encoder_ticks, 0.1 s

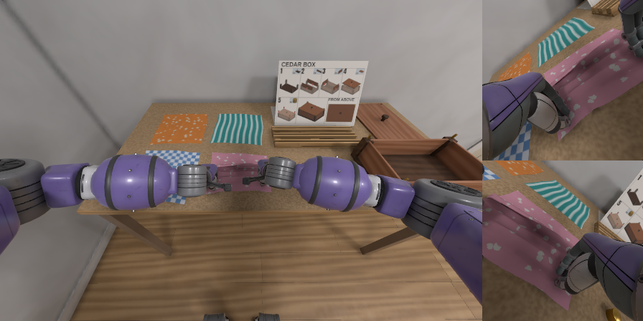R joints 79 37 -83 108 22 -73 78, 501 -78 14, 0 0 -100, 100 1 0, 3, tips 15 39 124, 21 58 125, 4 56 125, -13 58 121. L joints 90 41 -100 113 23 -70 90, 481 102 15, 1 0 -100, -100 -1 -1, 4, tips 16 -39 124, 21 -57 125, 4 -58 125, -12 -58 122. Torso joints 443. Base. Head 0 49. Camera 160 0 524, 66 0 -75, 0 -100 0
2942,2467,1099,3274,2294,1212,2932,3,15,39,124,21,58,125,4,56,125,-13,58,121,3077,2519,910,3338,2308,1247,3077,4,16,-39,124,21,-57,125,4,-58,125,-12,-58,122,443,0,0,2048,2048,2603

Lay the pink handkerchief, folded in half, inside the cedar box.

2931,2476,1097,3302,2284,1197,2942,7,15,35,125,21,58,125,5,56,125,-13,58,121,3069,2525,908,3356,2300,1235,3084,8,15,-34,125,21,-57,125,4,-57,125,-12,-58,122,443,0,0,2048,2049,2603
